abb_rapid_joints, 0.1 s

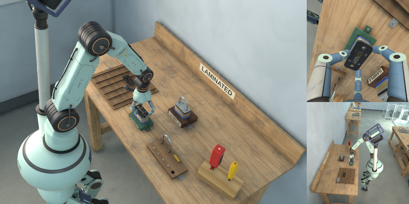R joints -14 14 124 -3 34 2, 362 92 80, 0 1 -100, 97 25 0, 67, tips 0 -29 146, 42 24 147, -41 25 146. Torso joints 268. Base. Camera -16 -995 1317, 26 65 -71, 94 -33 5
MoveAbsJ [-13.5,14.2,124.0,-2.9,33.7,1.6], vmax, fine, tool0;
g_MoveTo 67.4;
Set_thumb [0.0,-29.1,146.5];
Set_index [42.1,23.6,146.6];
Set_middle [-41.0,24.7,146.4];
Set_torso [267.6];
Set_base [0.0,0.0,0.0];

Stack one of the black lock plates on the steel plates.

MoveAbsJ [-13.7,14.3,123.9,-3.4,33.9,2.1], vmax, fine, tool0;
g_MoveTo 52.5;
Set_thumb [0.0,-20.3,143.5];
Set_index [37.4,17.5,145.8];
Set_middle [-35.9,19.5,145.8];
